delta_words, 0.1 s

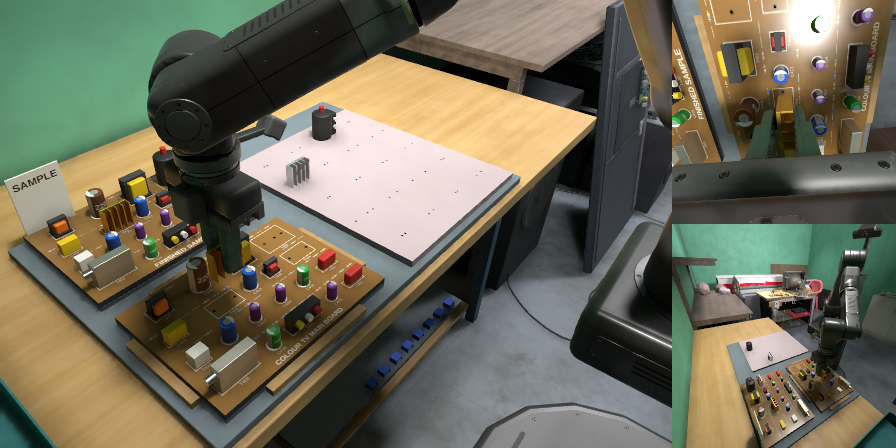R -130 425 495, 1 100 0, 76 -1 -65, 19. Camera 1291, 1 60 80, 100 -1 0

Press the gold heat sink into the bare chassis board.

R left 4 down 29 near 8 tipaway 0 close 19
